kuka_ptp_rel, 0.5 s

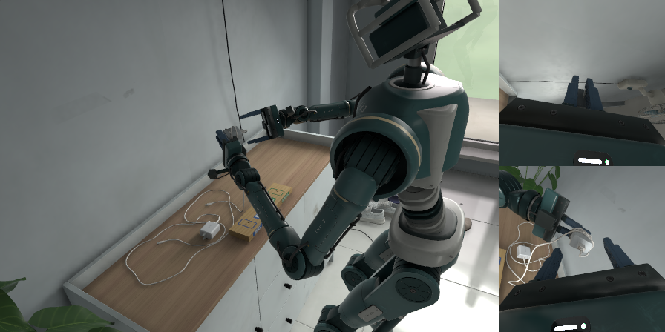R joints 50 45 -62 109 -90 7 -88, 526 -22 310, 52 85 0, 40 -24 88, 78. L joints 20 16 -28 101 10 -3 -75, 588 56 306, 81 -49 31, -26 18 95, 14. Torso joints 402. Base. Camera -104 895 809, 49 -71 -50, -84 -53 -8

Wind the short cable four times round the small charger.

R: PTP_REL {A1 -1.45, A2 -0.42, A3 1.57, A4 2.70, A5 -38.37, A6 2.78, A7 -25.19}
L: GRIP(0.1)
